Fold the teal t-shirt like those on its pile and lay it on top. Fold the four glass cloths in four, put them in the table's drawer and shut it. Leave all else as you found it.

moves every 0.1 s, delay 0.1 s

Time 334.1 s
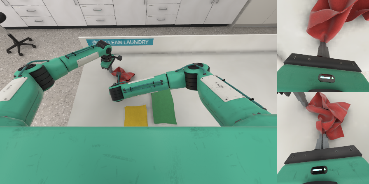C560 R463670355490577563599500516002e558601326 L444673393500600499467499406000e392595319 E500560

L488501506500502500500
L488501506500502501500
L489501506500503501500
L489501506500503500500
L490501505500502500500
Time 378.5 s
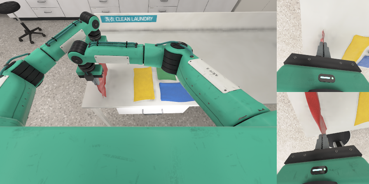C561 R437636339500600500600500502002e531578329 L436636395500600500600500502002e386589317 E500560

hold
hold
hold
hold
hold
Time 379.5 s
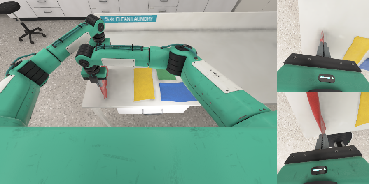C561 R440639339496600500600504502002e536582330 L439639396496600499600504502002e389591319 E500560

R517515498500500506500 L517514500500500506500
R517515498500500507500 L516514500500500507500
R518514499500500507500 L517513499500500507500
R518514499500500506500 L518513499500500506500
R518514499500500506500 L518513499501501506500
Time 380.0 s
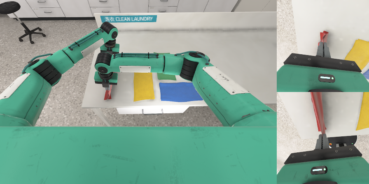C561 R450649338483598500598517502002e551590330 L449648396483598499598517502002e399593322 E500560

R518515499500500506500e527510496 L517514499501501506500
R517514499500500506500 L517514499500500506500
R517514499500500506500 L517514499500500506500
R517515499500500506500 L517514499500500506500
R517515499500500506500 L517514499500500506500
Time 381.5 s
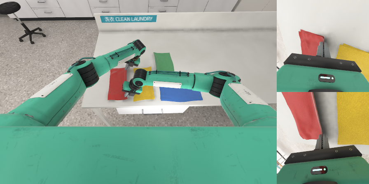C561 R474670339458591500591542502002e587606317 L472670396458591500591542501002e437598326 E500560

hold
L500499499
hold
R499499499
hold
hold
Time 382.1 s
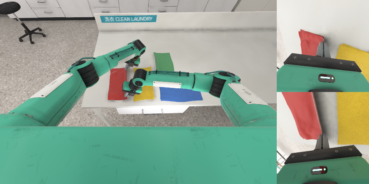C561 R473670339458591500591542502002e587606317 L473670397458591500591542501002e437598326 E500560

hold
R499499498500500500512 L499499499500500500512
hold
R500500499
Re500497502
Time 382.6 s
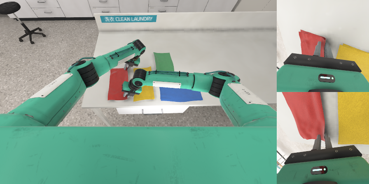C561 R473670338458591500591542502014e587606318 L472670397458591500591542501014e437598326 E500560

R500499499500500500512 L500499498500500500512
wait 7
L499499499
hold
hold
hold
R506491499 L506491498
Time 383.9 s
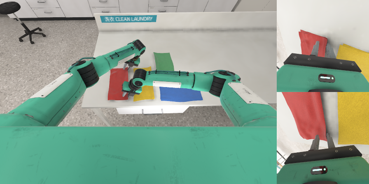C561 R473670338458591500591542502026e587605318 L472670397458591500591542501026e437598326 E500560

R512482499 L513482499
R517479499501498499500 L515478499500501499500e509487506
R519482499503496498500 L512480498499503498503
R517488497505493496500 L504483498499506495500
R515494495507489493503 L497488496498508492504
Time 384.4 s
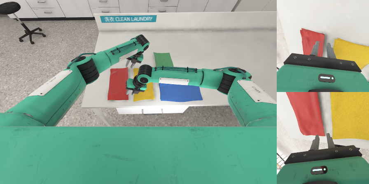C561 R480662339459591500591541505026e593600318 L478662397459591500591541499027e438594328 E500560

R513496493507488492500 L493490495498509492500
R513496490507488493500 L491491494498510492500
R513496487508488493500 L490492492498510491500
R512496486508488493500 L489493491497510491504
R511497485508488493500e500488505 L487494490497510492500
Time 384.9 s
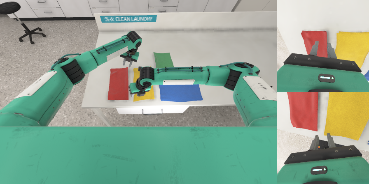C561 R489660333471596507591525533029e596594320 L474657394476597503595524479035e422595327 E500560

R510498485508488493500 L487494490498510492500
R510498485508488493500 L487495490498509492500
R510498484508488492503 L487496490498509492504
R511498485508488492500 L488497489497510492500
R511499486507488493500 L488498490498510492500
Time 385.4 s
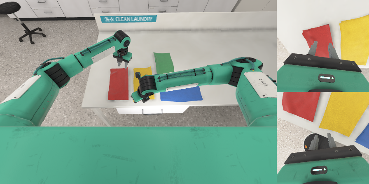C561 R495659326482597517583506556032e597589322 L467654389491600502592509461039e406597323 E500560

R511500486508489493500 L489498491498510494500
R511500487509489492500 L490499491498511496505
R511502487509489492500 L491499491499512498500
R511504487509490492500 L491499491500512500503
R512507486509490492500e492499504 L491499491500512500500
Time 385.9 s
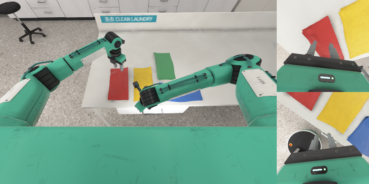C561 R501660319491595530568484572032e595587324 L462654384500600500581500442047e396598319 E500560

R512509486509490492500 L490499492500512500503
R512511485510490492500 L490499491500512500500
R511512485510490492500 L491499491500512500500
R511513486509490492500 L492499491500512500500
R511514487509490492500 L492499491500513500505
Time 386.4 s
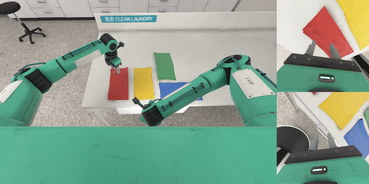C561 R507665312497590544551463578032e590589325 L457654380500600500567500426050e389597316 E500560

R510515489510490492500 L491499491500513500500e490495497
R509516490510490493500 L491499491500512500503
R509516492509490493500e492513496 L492499491499512500500
R508516494509490492500e498518492 L492499491499512500500
R508517497509491492500e502521488 L492499492500513500500
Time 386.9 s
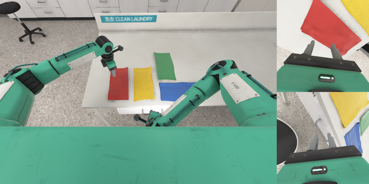C561 R513675307499579561526442577032e584596324 L452654375500600500545500411058e383595313 E500560

R508517499508491493500e505520487 L492499491500513500500
R507518501508493493500e507519487 L493499491500514500500
R506520504507494494500e506519486 L492499491500516500500
R505522506506494494500e507517486 L493498491500516500500
R505522507506495495500e507516486 L493499491500515500500
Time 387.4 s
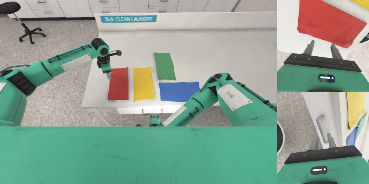C560 R516685307499570571509429570032e586607317 L448654371500600500522500402058e377594310 E500560

R504518506505496496500e505512489 L495499493500512500500
R502512504504497497500e504508492 L497499495500508500500
R501505502e502504496 L498499497500504500500
hold
hold
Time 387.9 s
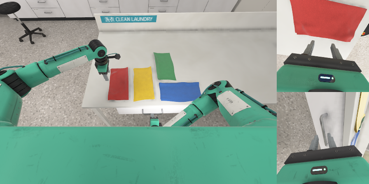C560 R518693311499564577499423564032e588614311 L445654368500600500502500400058e374592308 E500560

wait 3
L501499499
hold
L501498499
hold
L501499499
hold
R501501501
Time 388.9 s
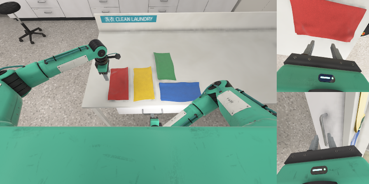C560 R518693311499564577499423564032e588614312 L445654368500600500502500400058e374592308 E500560

R501504504e506502496
R502506508e511504492
R503508510e514505490
R504510511500500500497e515506488
R504510512e514507487
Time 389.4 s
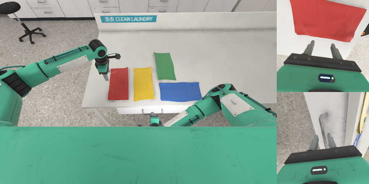C560 R518696315499564576499424564032e592616308 L445654368500600500502500400058e374592308 E500560

R503508510e510505490
R502505508
R501503504
R501501501
hold
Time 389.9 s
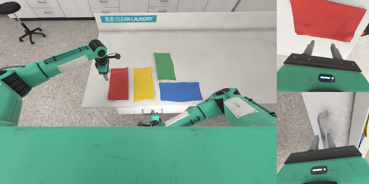C560 R519700319499564577499423564029e596618304 L445654368500600500502500400058e374592308 E500560

hold
hold
R500500499500500500489
hold
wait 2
R500499500500500500482
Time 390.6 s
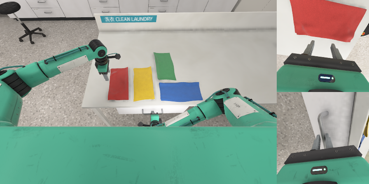C560 R519700319499564576499424564018e596618304 L445654368500600500502500400058e374592308 E500560

hold
hold
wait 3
R501501496
R501501494
R501501492
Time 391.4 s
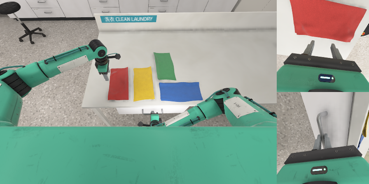C561 R519700320499564577499423564012e596618304 L445654368500600500502500400058e374592308 E500560

R501501490
R500501489e503505494
R501501490e504505493
R501501491e503504494
R501501492e503504494
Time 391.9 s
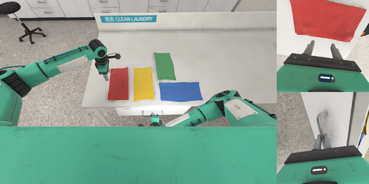C560 R519700316499564577499423564012e597619302 L445654368500600500502500400058e374592308 E500560

R500501492e503504494
R501501492e503504494
R501501492e503504494
R501501492
R501501492
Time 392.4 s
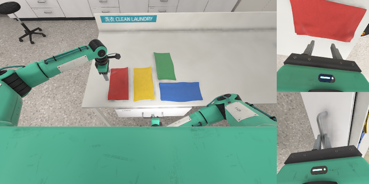C560 R519700313499564577499423564012e598622299 L445654368500600500502500400058e374592308 E500560

R501501491
R501501491
R500501492
R500501492
R500501491
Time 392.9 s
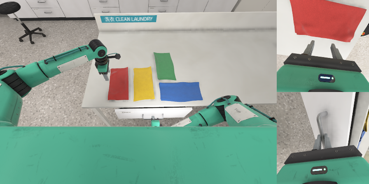C560 R519700310499564577499423564012e598623298 L445654368500600500502500400058e374592308 E500560

R501501491
R500501492
R500501494
hold
R500501497
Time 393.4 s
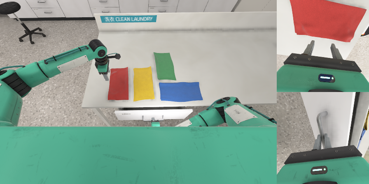C560 R520700308499564577499423564012e598624296 L445654368500600500502500400058e374592308 E500560

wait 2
R500501496
R500501494
R500501492
R500501491
R500501491
R500501491498500500500
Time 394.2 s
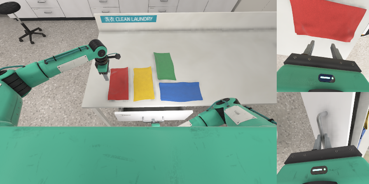C560 R520700306499564577499423564012e598625295 L445654368500600500502500400058e374592308 E500560

R500501492
R500501492
R500501492
R500501491
R500501491e505503493
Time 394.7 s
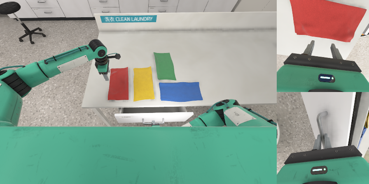C560 R520700302499564576499424564012e598626294 L445654368500600500502500400058e374592308 E500560

R500501492498499501500e506503491
R500500492e506503492
R500500492
R500500492499500500500
R500500491
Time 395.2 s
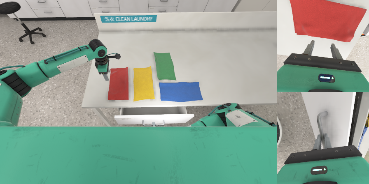C560 R520699299498565576499424565012e600628290 L445654368500600500502500400058e374592308 E500560

R500500491498500500500
R500500492
R500500492
R500500492
R500500492
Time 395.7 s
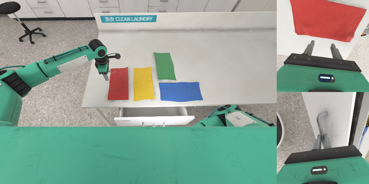C560 R520699296499566575499425566012e600629289 L445654368500600500502500400058e374592308 E500560

R500500492
R500500491498500500500
R500500491
R500500492e503502494
R500500492498500500500e505502491
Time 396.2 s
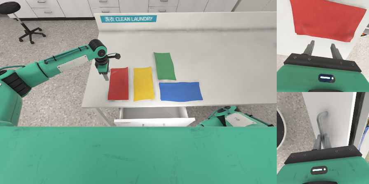C560 R520700292499567574499426567012e600630288 L445654368500600500502500400058e374592308 E500560

R500500492e505502492
R500500491e504503493
R500500491498500501500e504502493
R500500492
R500500492498500500500
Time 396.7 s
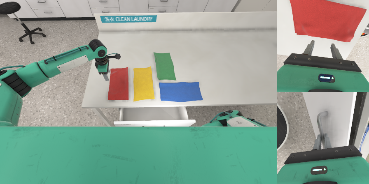C560 R520700289499569573499427569012e602632283 L445654368500600500502500400058e374592308 E500560

R500500491
R500500491498500500500
R500500492
R500500492498500501500
R500500491
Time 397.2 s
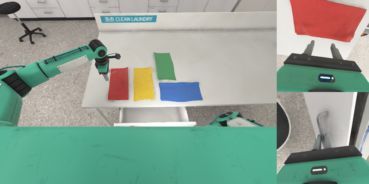C560 R520700286499570572499428570012e602632282 L445654368500600500502500400058e374592308 E500560

R500500491498500500500
R500500492
R500500492498500501500
R500500491497500501500
R500500491
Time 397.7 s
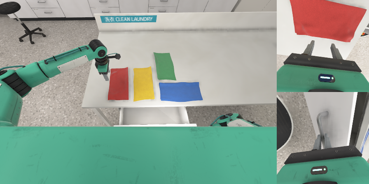C560 R520700283499572570499430571012e602633280 L445654368500600500502500400058e374592308 E500560

R500500492
R500500492498500500500
R500500492
R500500492498500501500
R500500491
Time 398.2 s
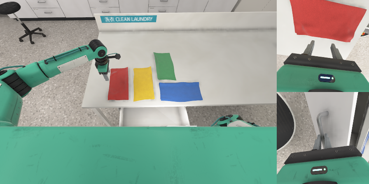C560 R520700280499573568499432573012e602634279 L445654369500600500502500400058e374592308 E500560

R500500491498500500500
R500500491
R500500492498500500500e500500502
R500500492497500501500
R500500492
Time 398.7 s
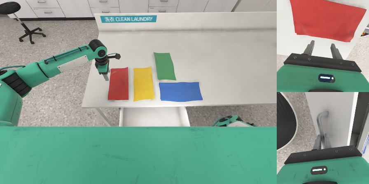C560 R520700276499574567499433574012e602634278 L445654369500600500502500400058e374592308 E500560

R500500492498500500500
R500500492
R500500492498500501500
R500500491
R500500492498500500500e503501494
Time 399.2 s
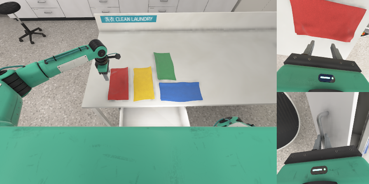C560 R520700274499576565499435576012e602635277 L445654369500600500502500400058e374592308 E500560

R500500492e504502492
R500500491498500501500e504502492
R500500491e504501492
R500500492498500500500e504501492
R500501492498500500500
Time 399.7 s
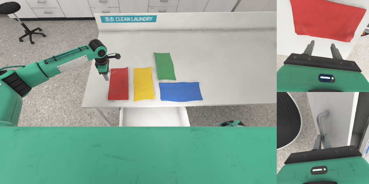C560 R520700270499577563498437577012e604636273 L445654369500600500502500400058e374592308 E500560

R500501492498500501500
R500501492498500501500
R500501492498500500500
R500501491497500500500
R500501491
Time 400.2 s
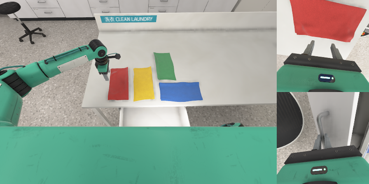C560 R520700267499579562498438579012e604637270 L445654369500600500502500400058e374592308 E500560

R500501492
R500501492498500501500
R500501492
R500501492498500500500
R500501492497500500500
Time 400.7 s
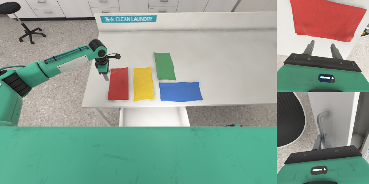C560 R521700264499580560498440580012e604637269 L445654369500600500502500400058e374592308 E500560

R500501492
R500501492498500501500
R500501492498500501500
R500501492
R500501492498500500500
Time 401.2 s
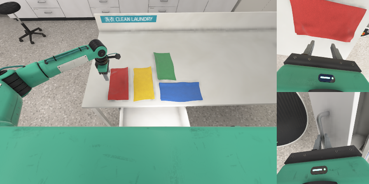C560 R521700260499581558498442581012e604638267 L445654369500600500502500400058e374592309 E500560

R500501492497500500500
R500501492
R500501492498500501500
R500501491498500501500
R500501491497500501500
